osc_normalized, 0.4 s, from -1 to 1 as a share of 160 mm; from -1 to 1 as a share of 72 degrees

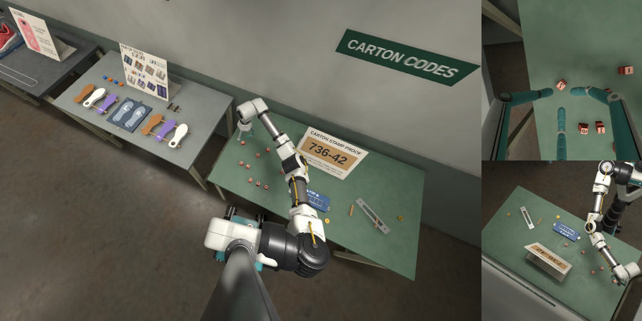R 607 135 115, 7 4 -100, -73 -68 -7, 38, tips 0 -25 199, 22 12 200, -22 12 200. Base. Camera 42 10 1121, 36 9 -93, 24 -97 0

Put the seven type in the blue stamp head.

[0.029, 0.022, -0.210, -0.016, 0.029, -0.094, 0.57, 0.000, 0.000, 0.000, 0.000, 0.000, 0.000, 0.000, 0.000, 0.000, 0.000, 0.000, 0.000]
